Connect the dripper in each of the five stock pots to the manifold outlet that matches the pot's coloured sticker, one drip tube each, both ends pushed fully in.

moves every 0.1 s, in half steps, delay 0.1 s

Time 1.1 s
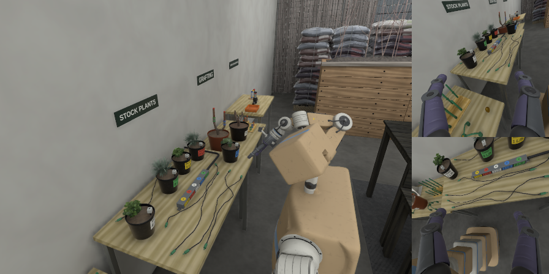C525 R557656527433574502544537581126t500426646i500574647e660614520 L461679366481522595595528513126t500575646i500426647e527679289

R503498501 L503496501
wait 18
R503494498 L502494499
R503486498e500496507 L502486499e498494504
R503474501e499486513 L504474499e497484507
R504462502e497474514 L504462499e497472507
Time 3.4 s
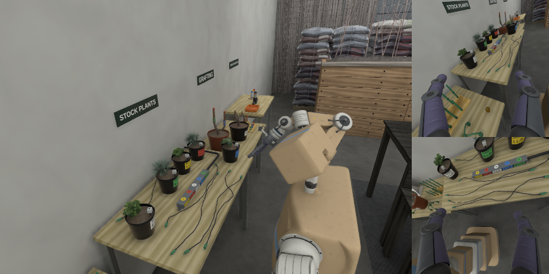C525 R557654527433574502544538581126t500426646i500574647e660612521 L461676366480522595595528513126t500575646i500426647e527678290

R503454501e497466509 L503454501e496464505
R503446501e497460507 L503446501e493462504
R502446499e498458504 L503444501e493460504
R502454499e499462506 L502452499e497460502
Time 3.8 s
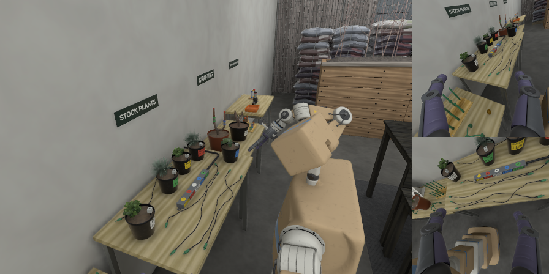C525 R557643527433574502544538581126t500426646i500574647e659604522 L461666366481522595595528513126t500575646i500426647e526670291

R503460501e499466506 L502460499e499464503
R503462501e499466506 L503460501e499464503
R504460499e501464504 L503458501e499464503
R504458499e501464504 L503458501e499462503
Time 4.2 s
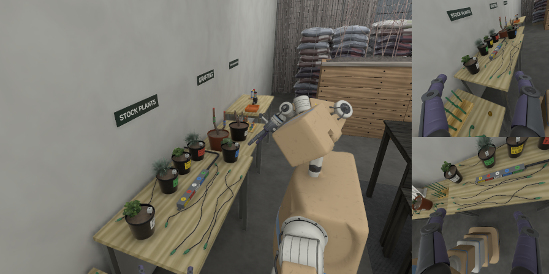C525 R557635527433574502544538581126t500426646i500574647e659597523 L461658366481522595595528513126t500575646i500426647e525662291

R503456501e499462506 L504456499e499460503
R502456499e498460504 L503454501e499460503
R502458499e498462504 L502456499e498460501
R502458499e499464503 L502458499e498462501
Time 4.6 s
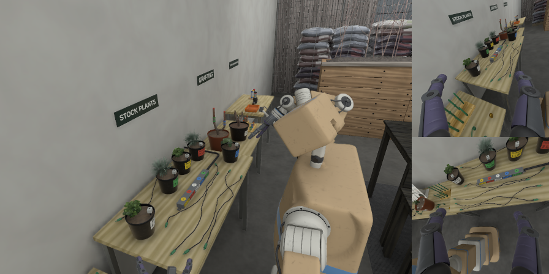C525 R557626527433574502544537581126t500426646i500574647e659589524 L461649366481523595595528513126t500575646i500426647e525654292

R503460501e499466506 L503460501e499464503
R503458501e499464506 L503458501e498464504
R503458501e501464504 L504458499e499462503
R504458499e499462503 L504458499e499462503
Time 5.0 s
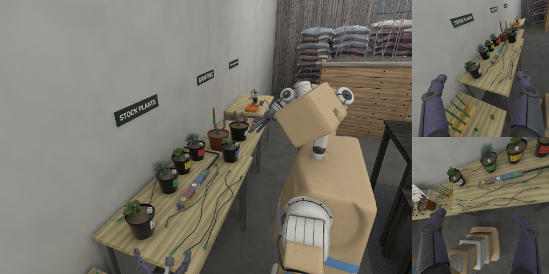C525 R557618527433574502544538581126t500426646i500574647e658581525 L461641366481522595595528513126t500575646i500426647e525646292

R504458499e499464506 L502456499e499462503
R503460501e497466507 L502458499e498462504
R503466501e497468509 L503466501e501464504
R502476499e497478509 L503476501e502474503
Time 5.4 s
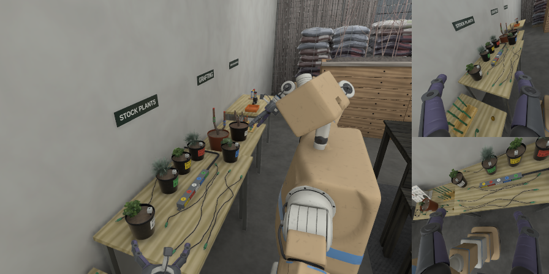C525 R557610527433574502544538581126t500426646i500574647e658574527 L461633366481522596595528513126t500575646i500426647e524638293

Re497492507 Le499488503
hold
hold
hold
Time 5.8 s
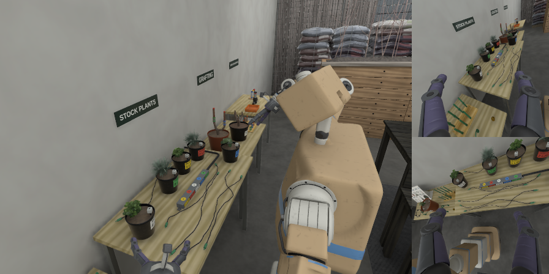C525 R557609527433574502544538581126t500426646i500574647e658573527 L461632366481523595595528513126t500575646i500426647e524637293

hold
hold
B502497500
B506491500
B510483501
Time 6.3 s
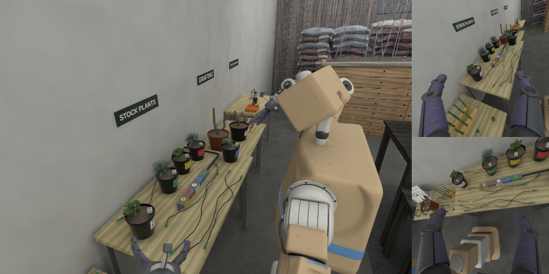C525 R557609527433574502544537582126t500426646i500574647e657573528 L461632366481522596595528513126t500575646i500426647e524637294

B513476501
B517470501
B521464501
B525458502
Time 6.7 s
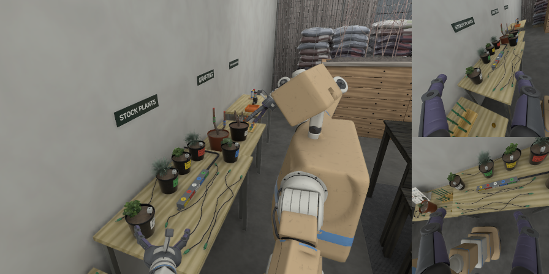C525 R555609540433574502544538582126t500426646i500574647e656573539 L460632379480522595595528513126t500575646i500426647e524637304

R501498502 B528453502
B530448502
B532444502
B535440502
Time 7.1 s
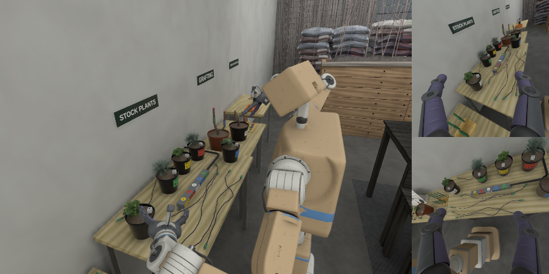C525 R552609566433574502544537582126t500426646i500574647e653573569 L458632405480522595595528514126t500575646i500426647e522637333

B535440502
B537437502
B538436502
B538436503
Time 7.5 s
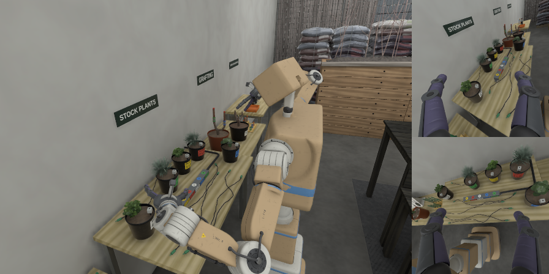C525 R549609592433574501543537582126t500426646i500574647e650573591 L456632430479522595595528514126t500575646i500426647e520637355

B536437503
B535438502
B534442502
B533445502
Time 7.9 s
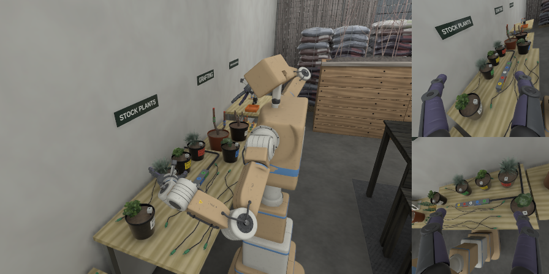C525 R545609627433574501542538582126t500426646i500574647e645573629 L453631464478523595595528515126t500575646i500426647e517637392

B531448502
B527453502
B524457502
B520465501
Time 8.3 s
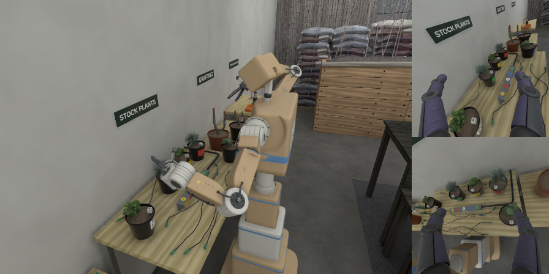C525 R541609650433574500542538583126t500426646i500574647e642573653 L450632487478523595595528515126t500575646i500426647e515637415

B518470501
B514476501
B510483500
B505491500
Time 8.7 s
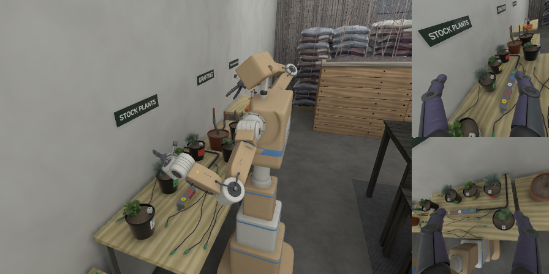C525 R539609662433574500542538583126t500426646i500574647e640573665 L449632499478523595595528516126t500575646i500426647e514637427

hold
hold
hold
hold
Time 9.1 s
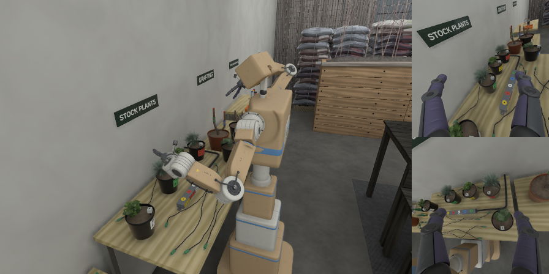C525 R540609662433574500542537583126t500426646i500574647e640573666 L449632498478522595595528516126t500575646i500426647e514637428

hold
hold
hold
hold
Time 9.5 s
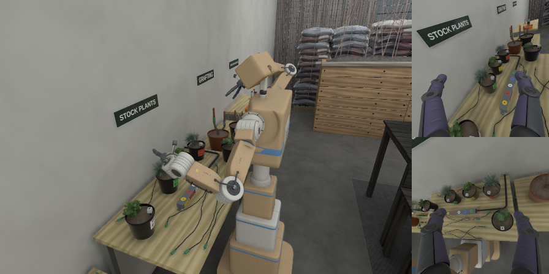C525 R539609662433574500542538583126t500426646i500574647e640573666 L449632499478523595595528516126t500575646i500426647e514637428

hold
hold
R497504507496504501500t500503500i500497500 L501500502t500497500i500504500
R488512515489508502500t500512500i500488500 L499504503498500501500t500488500i500512500e506492494
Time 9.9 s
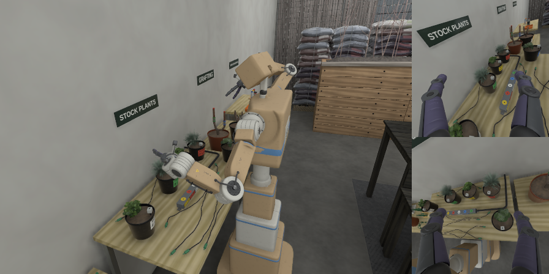C525 R539609663433574500543538582126t500426646i500573647e640573666 L449632499478522595595528516126t500574646i500427647e514637428

R470528531479518504500t500512500 L495514503496498501500t500488500i500512500e508488490
R453544545468530506500t500510499i500490499 L490528507491496501500t500490500i500511500e504490492
R444558554461538506500t500507500i500490500 L484542513487494502500t500493500i500511500
R440564551459540508500t500505500i500489500 L481552515484494501500t500495500i500511500
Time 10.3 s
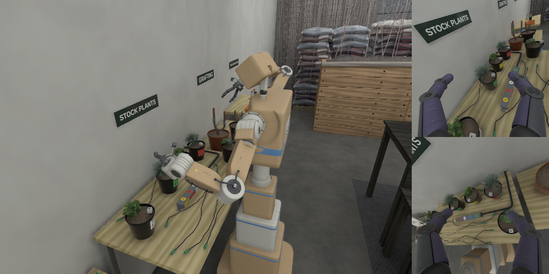C525 R530618671430572497555556563101t500441646i500558647e633579674 L446638500475528593594529516101t500560646i500442647e515635426

R442568546462540508500t500505500i500490500 L479558512484494501500t500495500i500511500
R443572537463542510500t500506500i500496500 L479560509484492501500t500494499i500511498
R447574528463544510500t500507500i500497500 L481562508482492502500t500493500i500511494
R449574521463546510500t500499500i500494500 L483564507481492503500t500492500i500512488
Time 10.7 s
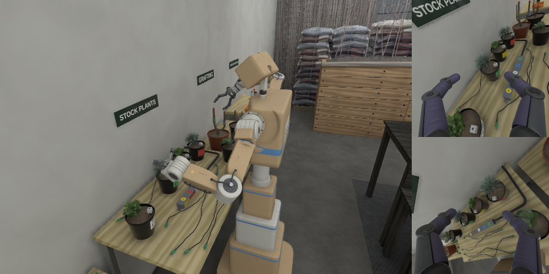C525 R517634679426567499564571527085t500448646i500550647e624592682 L441651503471538588593532517078t500552646i500457645e513636428

R452576515466546510500t500508501i500480499 L484562505479492502500t500492499i500512486
R455576508466546510500t500502500i500499500 L486560504481492500500t500492496i500511490
R461574502466548510500t500505500i500498500 L486560504481492500500t500492492i500511495
R463574495468548509500t500499499i500509500 L488560503481494500500t500491489i500510498
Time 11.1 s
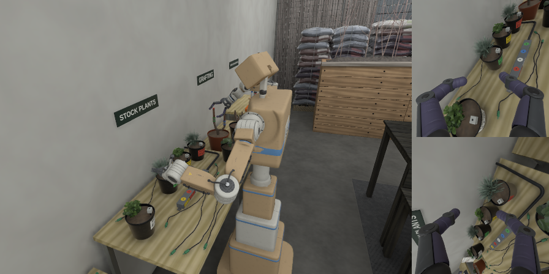C525 R508648682423563506563577492072t500452647i500541647e618604685 L438664504467548581592535517056t500542644i500470632e512636429

R469572489469548511500i500506500 L487560502480494499500t500488488i500506499
R471570485469548511500 L488560500478494500500t500490492i500504500
R476568482469548508500 L489560502478494500500t500493496e485520522
R481566479469550508500 L489562502478494500500t500495499
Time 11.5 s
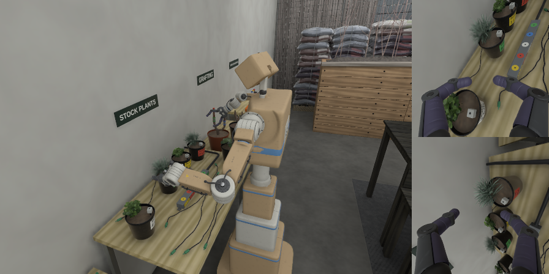C525 R501665680424561520546574450080t500451646i500547647e608625683 L434679504463561570592537515033t500528630i500478631e509639432

R483562475469550508500 L488562503476494499500t500495500i500501500
R486560471469548508500 L488560500474494498500t500494500
R490556471471548507500 L488560500474494498500t500495499i500503499
R494554468473548506500 L489562502473492496500t500498500i500501500
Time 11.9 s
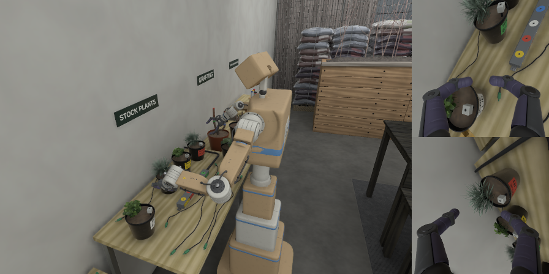C525 R497679675430563532519561423080t500451646i500548647e600641677 L431693504462573557592538512026t500522630i500479631e505643438

R497548466474548505500 L489562502472492497500t500500499i500504498
R499548465474548505500 L491562501469494497500t500501500i500499500
R500546464473548503500 L492562503468494495500t500500501
R503544465473548503500 L492560503467494493500t500500501
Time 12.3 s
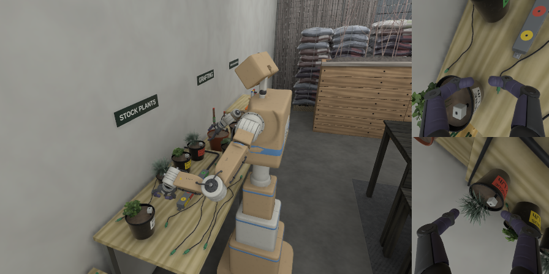C525 R497690668441569542489545411080t500451646i500548647e593653667 L428707504462584539592538508025t500522630i500480630e500647446

R505542463473548503500 L495556503466494491500
R507544464473548503500 L497550502463494491500
R512542463474548500500 L500542500463494491500
R516542463474550500500 L502536499465496490500
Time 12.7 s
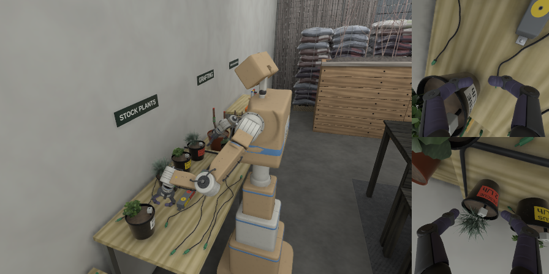C525 R498700660455576547457527414080t500451646i500548647e587660657 L427719504467593514594533503025t500522631i500480630e493649458

R521542462474552500500 L505528497466496489500
R523540463476552499500 L508522497465496487500
R527536465477550498500 L509514496466494489500
R530536466479550497500 L512510497466494489500
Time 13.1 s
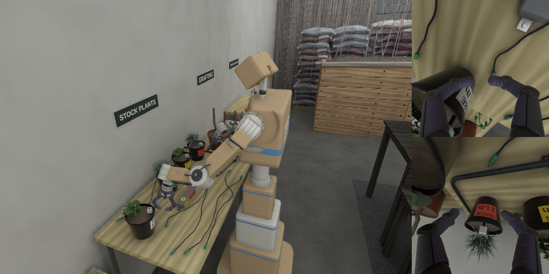C525 R503709652474585545427513433080t500451646i500548647e582666648 L428725502475596490597525498025t500522631i500480630e486648472

R533534466481550496500 L516506495468496488500
R536530467481550496500 L518504495468496488500
R541524471482550495500 L518506495472496487500
R543526471483550492500 L518512495476496489500
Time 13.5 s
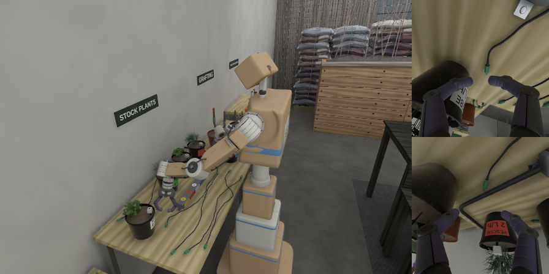C525 R511716645492592539408508462080t500451646i500548647e581669640 L431727501484594468599515497025t500522631i500480630e482646486

R538532477486544493500 L514520496484498494500
R531540482489534495500 L511524498491500497500
R519534490496518498500 L504516499
R509526496497508499500 L503508501
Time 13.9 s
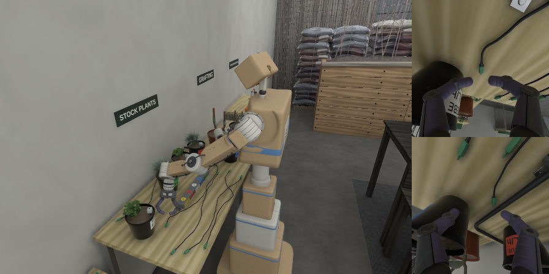C525 R517723641505594532402510485080t500451646i500548647e581670635 L433731500488591461599511496025t500522631i500480630e482645492

R503512501
R503502501500500500500
hold
hold
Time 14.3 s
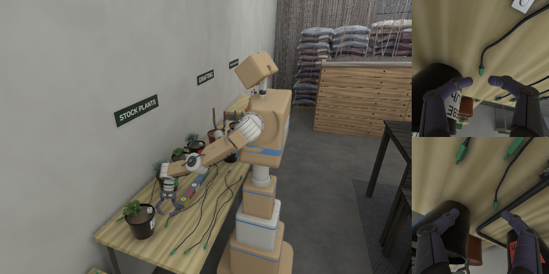C525 R517726641505595532401510486080t500451646i500548647e582671634 L433732500488591461599512496025t500522631i500480630e482645492

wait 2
L506494498
R503496501 L507492500
hold
L504494499
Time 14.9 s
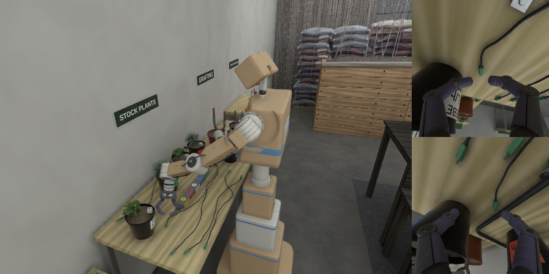C525 R517725641505595532402510486080t500451646i500548647e582671635 L433732500488591461599512496025t500522631i500480630e483645492

hold
hold
R503500501500492500500
R504504502500482500500
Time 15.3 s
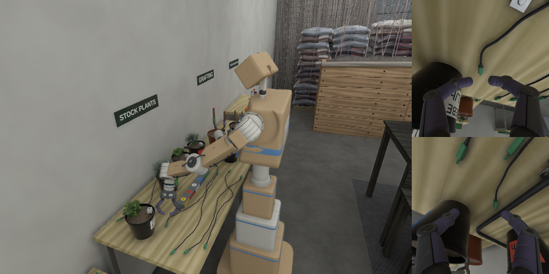C525 R517725641505595532402510484080t500451646i500548647e582671635 L433732500488591461599512496025t500522631i500480630e483645492

R504506502500478500500
R504508502500480500500
R504516502
R503526501
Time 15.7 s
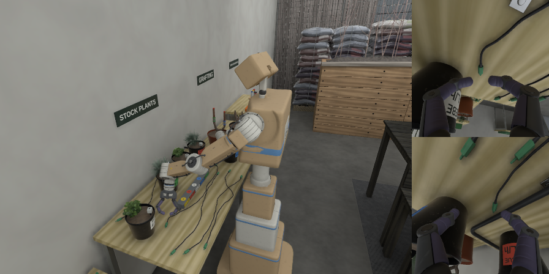C525 R518728642501595533405511471080t500451646i500548647e584671636 L433732500488591461599512496025t500522631i500480630e483645492

R503532501500498500500
R500530500
R502526499
R502522499
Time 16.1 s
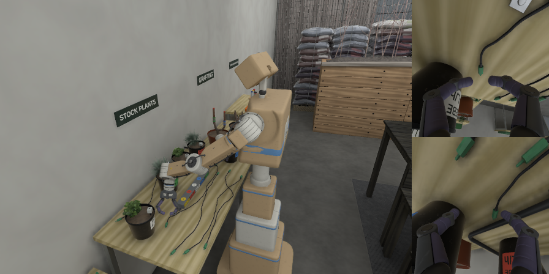C525 R518735642501595533405511471080t500451646i500548647e584671636 L433732500488591461599512496025t500522631i500480630e483645492

R503518501
R503512501
R502506499
hold
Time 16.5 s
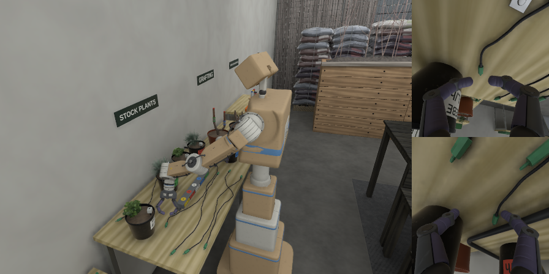C525 R518738642501595533405511471080t500451646i500548647e584671635 L433732500488591461599512496025t500522631i500480630e483645492

hold
hold
R509496499498512501500
R518496498498524501500
R526498495500532500500
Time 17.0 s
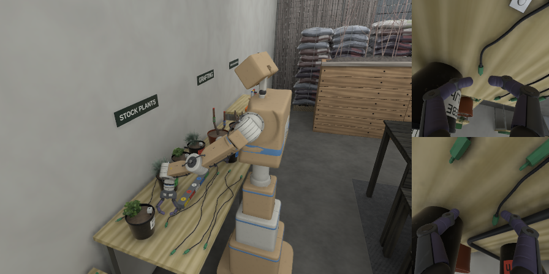C525 R519738641502595532404510476080t500451646i500548647e584671635 L433732500488591461599512496025t500522631i500480630e483645492

R529498493500536500500
R526498492500534500500
R522498493500528500500
R514498496502516499500
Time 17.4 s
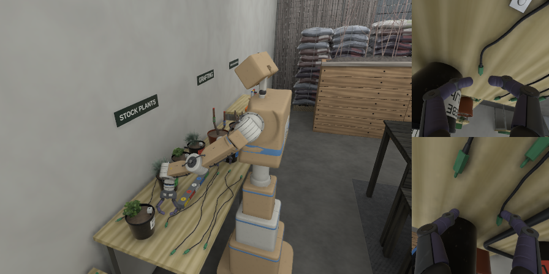C525 R524738640509595530401510500080t500451646i500548647e585672633 L433732500488591461599512496025t500522631i500480630e483645492

hold
R503498501500500500500
hold
hold
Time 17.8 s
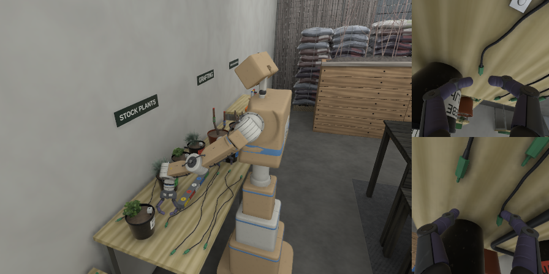C525 R525738640511595530401510504080t500451646i500548647e585672633 L433732500488591461599512496025t500522631i500480630e483645492

hold
R500494500t500509495i500490491
R500488500t500513489i500489489
R502478499t500512487i500486485
